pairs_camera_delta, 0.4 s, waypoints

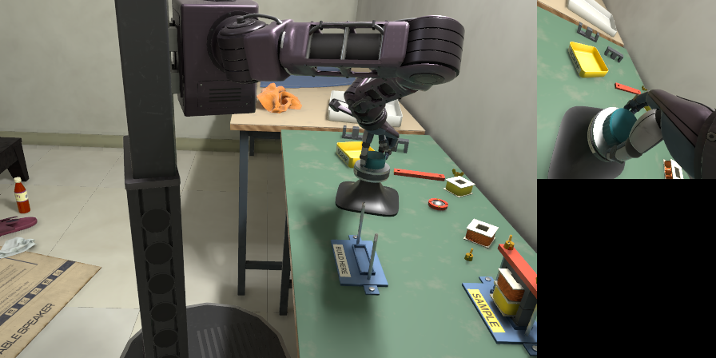R 253 -50 1083, -5 89 45, 75 -27 61, 66, tips 13 0 105, 20 79 105, 5 79 105, -9 34 50, -18 33 46. Base. Camera 1338, 4 -89 -44

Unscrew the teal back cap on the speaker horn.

position x=+0 y=+0 z=+1 rotation rx=-2.3 ry=+45.1 rz=+22.5 grip=-1 thumb thumb_x=+0 thumb_y=+0 thumb_z=+0 index index_x=+0 index_y=+1 index_z=+0 middle middle_x=+1 middle_y=+0 middle_z=+0 ring ring_x=+0 ring_y=+0 ring_z=+5 little little_x=+0 little_y=+0 little_z=+1 | base forward=+0 left=+0 turn_left=+0.0
